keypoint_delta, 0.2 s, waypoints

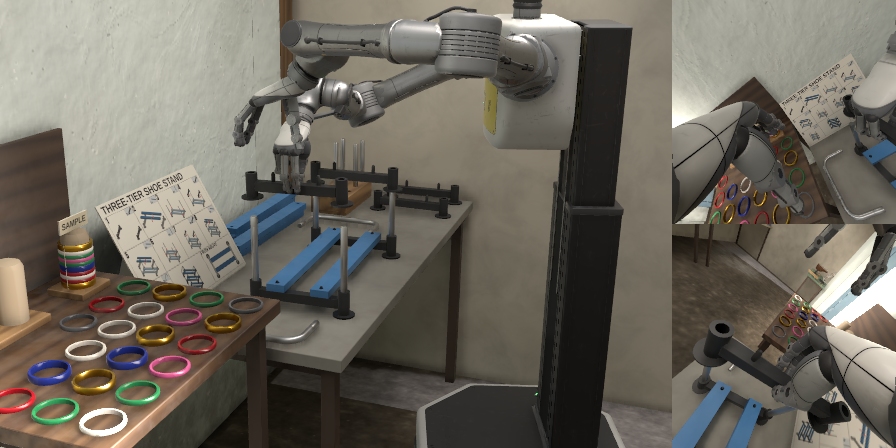R -91 515 1876, -1 100 -1, -35 -1 -94, 16, tips 16 32 134, 27 65 135, 8 65 136, -11 46 60. L -129 376 1699, -6 100 2, 95 7 -31, 104, tips 9 10 133, 25 -112 135, 6 -113 135, -11 -113 131. Base. Camera 809, 0 31 95, 100 0 0

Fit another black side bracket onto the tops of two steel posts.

R505516481494500484506500511t499523492i498489496m499488494r500500500 L500500500 B500500500
